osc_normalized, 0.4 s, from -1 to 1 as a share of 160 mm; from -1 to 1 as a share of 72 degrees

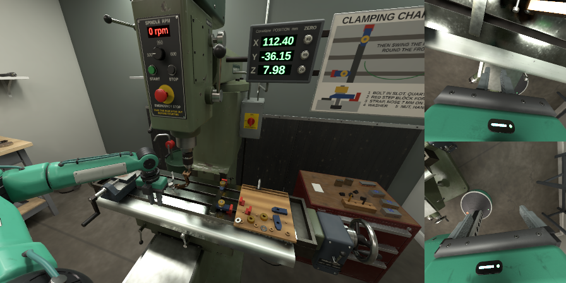R 392 -423 380, 0 0 -100, 0 -100 0, 110. L 423 510 56, 1 0 -100, 34 -94 1, 24. Base. Head 32 24. Camera 130 49 552, 77 48 -41, 53 -85 0

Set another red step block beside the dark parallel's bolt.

[0.002, 0.000, -0.001, 0.000, 0.000, 0.000, -1.00, 0.172, -0.676, -0.005, 0.000, -0.003, -0.048, 0.61, 0.000, 0.000, 0.000, 0.000, 0.000]
